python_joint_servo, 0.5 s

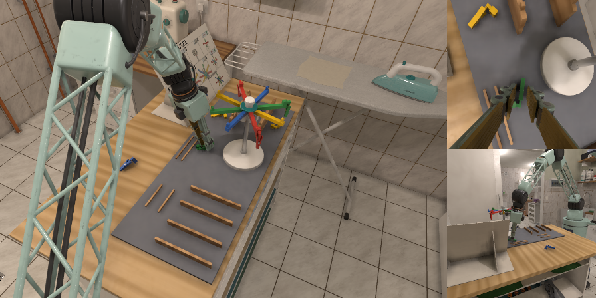R joints -6 45 92 -24 42 58, 894 3 880, 8 -26 -96, -57 -80 17, 27. Torso joints 60. Base. Camera 70 -247 1726, 68 15 -72, 24 -97 3
arm.servo_j([-0.110, 0.778, 1.614, -0.415, 0.741, 1.013])
arm.gripper.move(0.027)
torso.move(0.060)
base.move(0.000, 0.000, 0.000)

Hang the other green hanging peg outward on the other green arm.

arm.servo_j([-0.110, 0.776, 1.618, -0.417, 0.738, 1.014])
arm.gripper.move(0.000)
